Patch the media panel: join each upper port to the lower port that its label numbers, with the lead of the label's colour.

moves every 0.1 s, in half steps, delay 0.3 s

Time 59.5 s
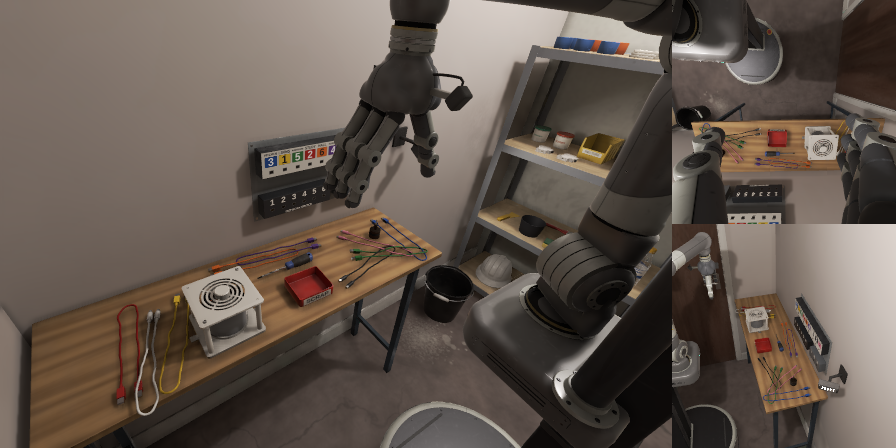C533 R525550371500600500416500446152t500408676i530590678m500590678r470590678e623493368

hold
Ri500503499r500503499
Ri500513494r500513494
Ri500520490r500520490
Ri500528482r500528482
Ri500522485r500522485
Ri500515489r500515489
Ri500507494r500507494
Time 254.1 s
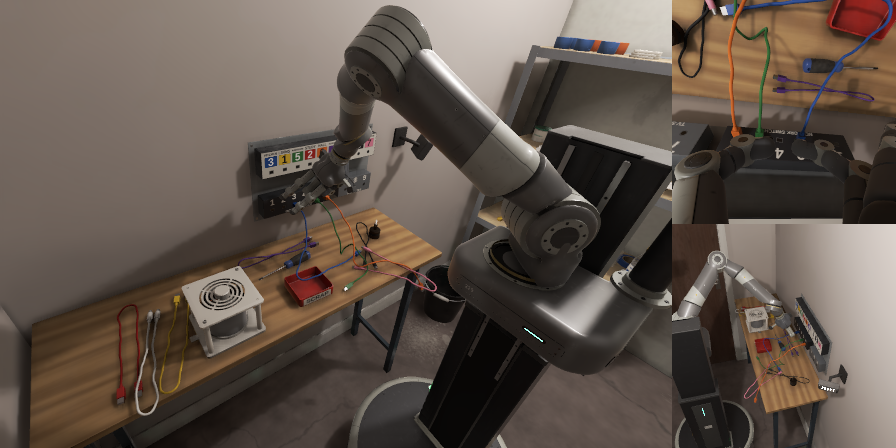C533 R495626490468590530426496432019t500477658i530625657m500519660r470625657e521509387

hold
R485506482499486497500t500501500
R469516463498470493500t500504499i500498502m500494498r500498501
R452522450500458489500t500503500i500499500m500498500r500499500
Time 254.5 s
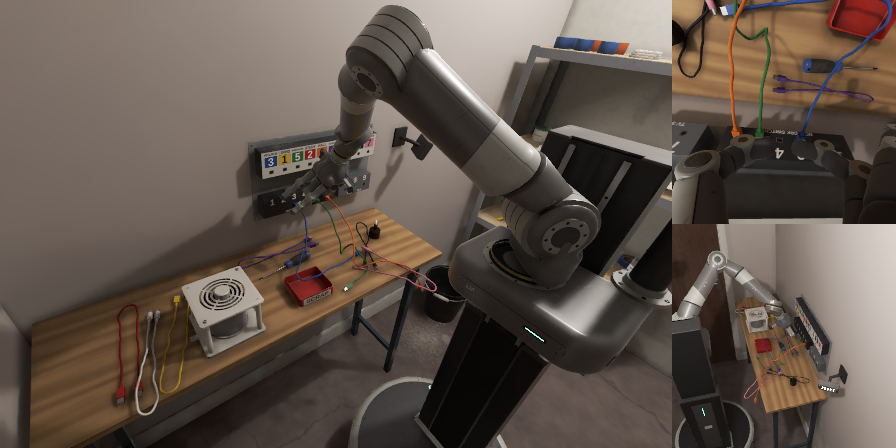C533 R495626489468590530427496432019t500477658i530625657m500519660r470625657e521509387

R442526442499448487500t500505498i500498501m500493497r500499501
R435528444499442485500t500501501i500501499m500501502r500502498
R431530451499440485500t500500501i500503497m500502501
R429530457497442484500i500503497m500503502
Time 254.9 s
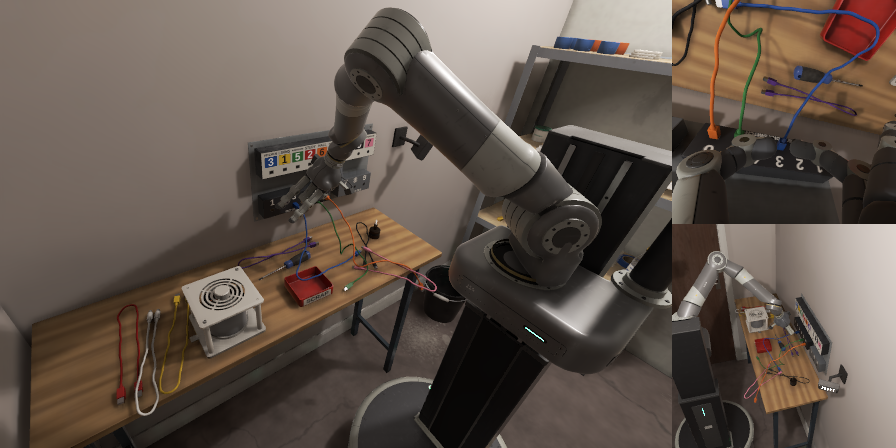C533 R488629482467592523442499419013t500480657i530623658m500516659r470623658e520510385

R430528459497442484500i500505496r500504496
R432526460497442484500r500505496
R434526461499444485500i500505496
R432526464499444485500i500504496r500504496
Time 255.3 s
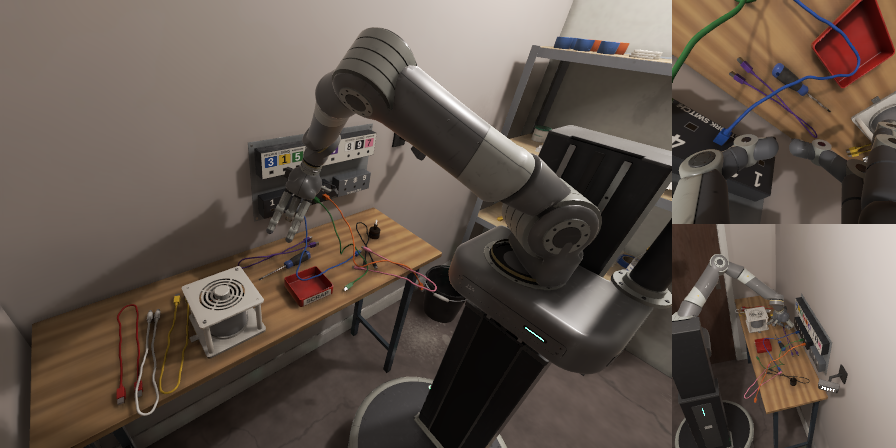C533 R473636471472596507484503401013t500481658i530620661m500517660r470620661e515517385

R428526469499442485500i500502498r500501499
R427530477499444485500
R427536484501448485500
R443550494502464490500
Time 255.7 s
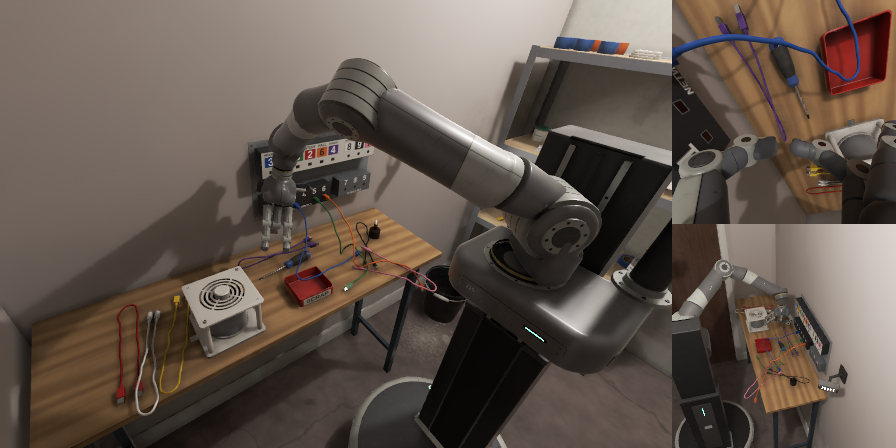C533 R458642462484599496529501404013t500481658i530623658m500517660r470624657e510528387

R463564503501482496500
R478562509500494500500
R486552508
R494530504
